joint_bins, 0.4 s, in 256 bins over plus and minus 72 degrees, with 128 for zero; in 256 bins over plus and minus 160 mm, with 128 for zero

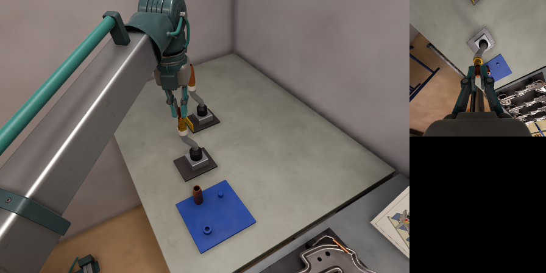R joints 77 100 254 254 0 -100 167, 263 -930 224, 0 0 -100, -90 -43 0, 10. Torso joints 680. Base. Camera -78 -559 623, 42 -57 -71, -84 -53 -7

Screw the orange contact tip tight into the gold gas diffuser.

128 128 128 128 128 128 45 65 128 128 128 128
